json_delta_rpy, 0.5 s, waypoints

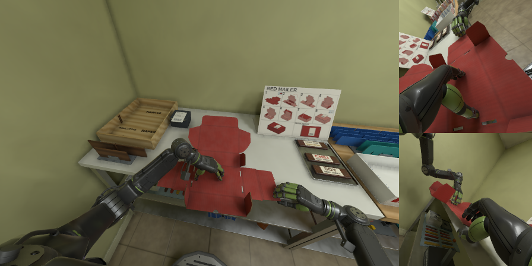R 400 -269 3, 21 75 -63, 18 61 77, 30, tips 15 24 124, 21 69 126, 4 69 125, -13 70 122, -27 72 109. L 433 34 15, 2 -2 -100, -20 98 -2, 96, tips 16 9 123, 21 -104 125, 4 -106 125, -13 -107 122, -28 -104 102. Base. Camera 103 14 580, 74 14 -66, 18 -98 0

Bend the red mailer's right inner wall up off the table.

{"right": {"position": {"x": 3.3, "y": 22.0, "z": 33.7}, "rotation": {"roll": -0.3, "pitch": 0.0, "yaw": -0.2}, "grip": 0.31, "thumb": {"thumb_x": -1.0, "thumb_y": 0.5, "thumb_z": 0.1}, "index": {"index_x": 0.0, "index_y": 0.5, "index_z": -0.1}, "middle": {"middle_x": 0.0, "middle_y": -0.2, "middle_z": -0.1}, "ring": {"ring_x": 0.0, "ring_y": 0.2, "ring_z": 0.1}, "little": {"little_x": 0.0, "little_y": 0.2, "little_z": 0.1}}, "left": {"position": {"x": -1.6, "y": 0.9, "z": -7.8}, "rotation": {"roll": 1.0, "pitch": 0.7, "yaw": -0.1}, "thumb": {"thumb_x": -1.0, "thumb_y": -1.0, "thumb_z": 0.0}, "index": {"index_x": 0.0, "index_y": -2.0, "index_z": -0.1}, "middle": {"middle_x": -1.0, "middle_y": -0.6, "middle_z": 0.6}, "ring": {"ring_x": 0.0, "ring_y": -0.2, "ring_z": 0.0}}}
